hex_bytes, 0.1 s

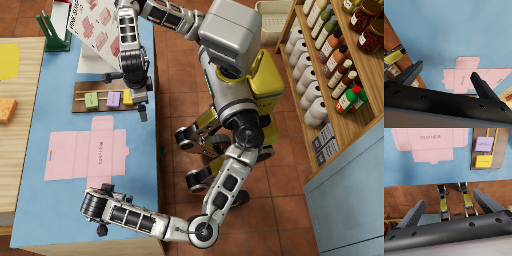R -138 881 546, 0 100 0, -24 0 97, 110. L -226 1023 278, 0 93 37, -98 -7 17, 110. Base. Camera 1121, 3 89 46, 100 -3 0

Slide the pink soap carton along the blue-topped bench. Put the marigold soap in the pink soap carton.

80080080080080080000078E89F81B82B89C786000800800800
